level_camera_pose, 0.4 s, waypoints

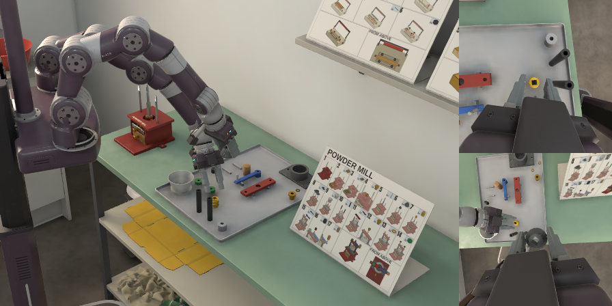R 0 1127 1864, 31 90 30, 71 -1 -70, 45. L -48 1357 1992, 23 84 -49, -91 1 -41, 39. Base. Camera 2276, 0 52 85, 100 0 0
R500782716531590530571499430045 L488839748523584451409501459039 B500500500

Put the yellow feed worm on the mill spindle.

R500782716531590530571499430035 L488850748523584451410500457039
